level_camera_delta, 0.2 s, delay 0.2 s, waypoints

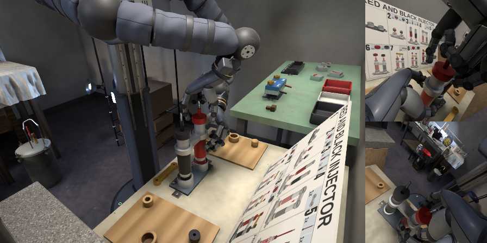R 34 278 543, 0 100 0, -92 0 39, 53, tips 15 12 124, 24 81 126, 7 81 126, -10 40 66, -22 40 59. L 36 369 547, -68 57 -46, -56 0 83, 53, tips 15 -13 125, 24 -81 126, 6 -81 125, -10 -40 66, -22 -39 60. Base. Camera 475, -3 47 88, 100 6 0

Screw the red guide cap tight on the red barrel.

R501500500499502500482t500510500i500490500m500494500r500500500l500500500 L500499499500500500476t500487500i500513500m500513500r500501499l500500499 B500500500
